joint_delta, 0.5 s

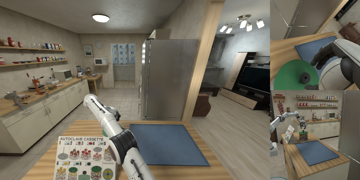R joints -41 55 35 -76 118 60, 696 373 246, 1 0 -100, 50 -87 0, 59, tips 21 26 177, 33 107 178, 9 107 178, -14 58 94, -31 55 84. Torso joints 574. Base. Camera 36 159 819, 93 0 -37, 0 -100 0

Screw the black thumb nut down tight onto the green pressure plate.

R491281788577340537501t500500500i500500500m500500500r500500499l501500500 B500500500
